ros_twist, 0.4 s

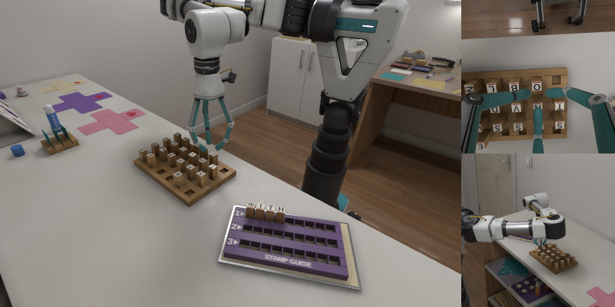R 498 -198 93, 0 0 -100, 62 79 0, 27, tips 0 -19 199, 17 10 200, -18 10 200. Base. Camera 950 221 477, -66 -51 -56, -61 79 0

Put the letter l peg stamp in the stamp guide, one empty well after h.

twist: {linear: {x: -0.032, y: -0.133, z: -0.012}, angular: {x: 0.01, y: 0.00, z: 0.87}}
gripper: {position: 0.027}
thumb: {thumb_x: 0.000, thumb_y: 0.000, thumb_z: 0.000}
index: {index_x: 0.000, index_y: 0.000, index_z: 0.000}
middle: {middle_x: 0.000, middle_y: 0.000, middle_z: 0.000}
cmd_vel: {linear: {x: 0.000, y: 0.000}, angular: {z: 0.000}}
